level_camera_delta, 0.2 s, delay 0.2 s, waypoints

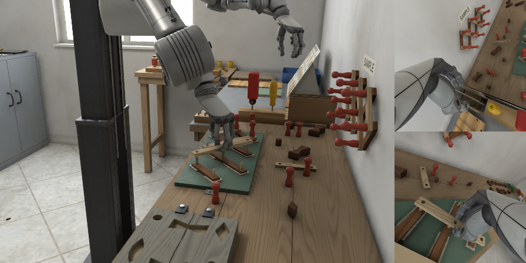R 71 377 973, 0 100 0, 50 0 -87, 18, tips 15 32 134, 26 65 136, 7 65 135, -11 46 61. L 359 167 1429, 0 100 0, -60 0 80, 46, tips 13 -20 134, 26 -82 135, 6 -81 135, -11 -43 71. Camera 1275, 0 33 95, 100 0 0

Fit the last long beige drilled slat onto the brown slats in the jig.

R501506500498501501485t501512497i498494499m499495497r500499500 L500500500500500500501t500500500i500500500m500500500r500500499
